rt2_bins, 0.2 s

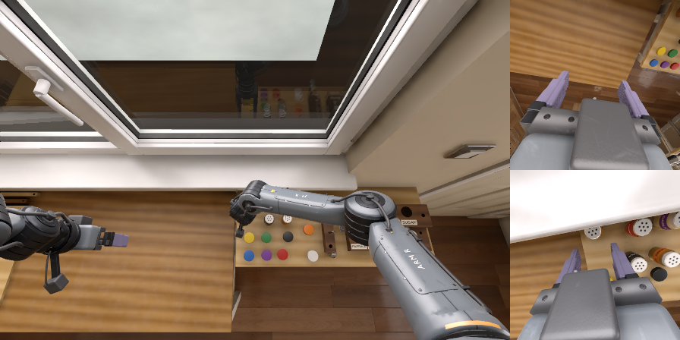R 415 36 114, 34 0 -94, 0 -100 0, 57. L 254 388 386, 0 0 -100, 0 -100 0, 94. Base. Head 0 69. Camera 216 0 986, 36 0 -93, 0 -100 0

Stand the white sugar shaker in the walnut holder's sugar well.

0 131 128 120 128 102 128 99 128 128 128 128 128 128 0 128 128 128 128 128
